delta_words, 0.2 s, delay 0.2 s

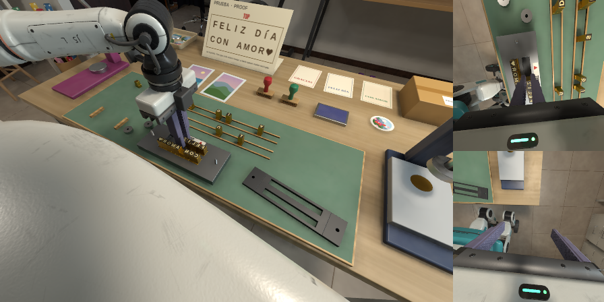R 390 139 -104, 0 100 0, 82 0 -58, 128. L -115 370 318, 0 100 0, 47 0 88, 13. Base. Head 35 53. Camera 1178, 0 80 60, 100 0 0

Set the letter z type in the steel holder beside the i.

R right 0 L up 5 near 1 tipaway 0 open 15 B500500500
